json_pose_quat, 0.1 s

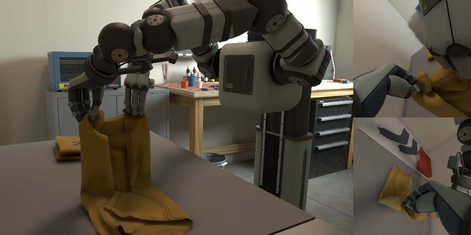R 521 101 189, 1 -14 -99, 50 86 -12, 0, tips 13 37 104, 17 48 105, 4 45 106, -10 41 102. L 643 99 188, 1 -21 -98, -40 89 -19, 1, tips 13 -30 105, 18 -43 105, 7 -44 106, -11 -38 102. Base. Camera 795 754 310, -49 -85 -19, -87 50 1
{"right": {"position": [0.521, 0.101, 0.189], "rotation": [0.022, 0.259, 0.963, -0.068], "gripper": 0.000, "thumb": [0.013, 0.037, 0.104], "index": [0.017, 0.048, 0.105], "middle": [0.004, 0.045, 0.106], "ring": [-0.010, 0.041, 0.102]}, "left": {"position": [0.643, 0.099, 0.188], "rotation": [0.016, 0.205, -0.973, 0.103], "gripper": 0.001, "thumb": [0.013, -0.030, 0.105], "index": [0.018, -0.043, 0.105], "middle": [0.007, -0.044, 0.106], "ring": [-0.011, -0.038, 0.102]}, "base": [0.000, 0.000, 0.000]}

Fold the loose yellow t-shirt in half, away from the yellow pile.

{"right": {"position": [0.521, 0.090, 0.189], "thumb": [0.016, 0.065, 0.087], "index": [0.017, 0.032, 0.097], "middle": [0.004, 0.033, 0.100]}, "left": {"position": [0.642, 0.088, 0.189], "gripper": 0.000, "thumb": [0.017, -0.062, 0.088], "index": [0.016, -0.026, 0.096], "middle": [0.004, -0.034, 0.100]}, "base": [0.000, 0.009, 0.000]}
